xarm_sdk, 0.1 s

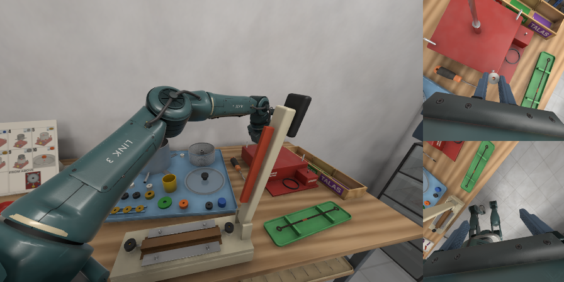R 369 -193 1226, 0 0 -100, 0 -100 0, 110. L 668 49 1006, 32 -25 -91, -62 -79 1, 23. Base. Head 25 25. Camera 113 39 1287, 82 38 -42, 42 -91 0
right.set_servo_cartesian([369.0, -192.9, 1225.5, -180.0, 0.0, 0.1])
right.set_gripper_position(850)
left.set_servo_cartesian([668.3, 48.9, 1005.5, 179.7, -23.9, -37.9])
left.set_gripper_position(176)
base.move(0.0, 0.0, 0.0)
head.move(25.0, 25.1)

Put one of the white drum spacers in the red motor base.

left.set_servo_cartesian([667.0, 49.5, 1004.6, 179.7, -23.9, -38.0])
left.set_gripper_position(0)
base.move(0.0, 0.1, 0.0)
head.move(24.8, 25.1)
